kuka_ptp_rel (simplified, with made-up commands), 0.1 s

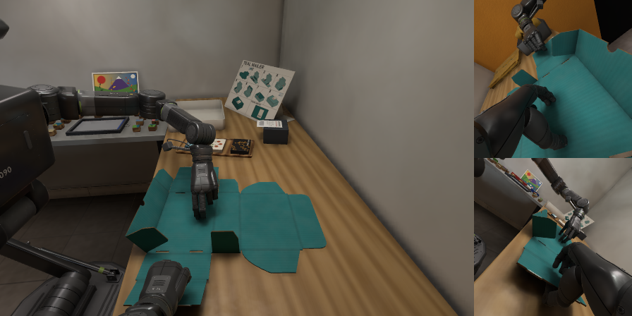R joints 73 50 -67 69 132 -76 -85, 534 -230 21, -1 36 -93, -3 93 36, 17, tips 17 21 107, 18 63 108, 6 44 74, -10 40 66, -21 39 59. L joints 89 29 -86 78 105 -56 -41, 562 44 16, 1 -1 -100, -15 99 -1, 71, tips 14 -1 124, 24 -87 125, 6 -86 125, -10 -41 65, -21 -40 58. Torso joints 188. Base. Camera 695 -546 539, -3 86 -51, 100 3 -1

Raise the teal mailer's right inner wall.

R: PTP_REL {A1 -0.24, A2 -0.11, A3 0.49, A4 -0.78, A5 0.88, A6 -0.74, A7 -0.54}
R: GRIP(15.2)
R: SET_index({index_x 0.9, index_y -1.4, index_z 0.1})
L: GRIP(68.4)
